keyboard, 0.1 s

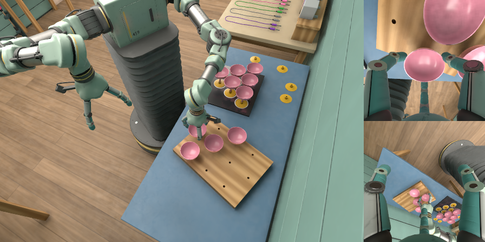R -307 567 431, 0 100 0, 36 0 93, 142, tips 0 -82 147, 71 41 147, -71 41 147. L 7 856 499, 0 100 0, 14 0 -99, 80, tips 0 48 147, 42 -24 146, -42 -24 146. Base. Camera 952, -6 84 54, 100 8 0

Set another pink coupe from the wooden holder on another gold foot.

L> x17 thumb 0 -6 -1 index -7 4 -2 middle 7 4 -2
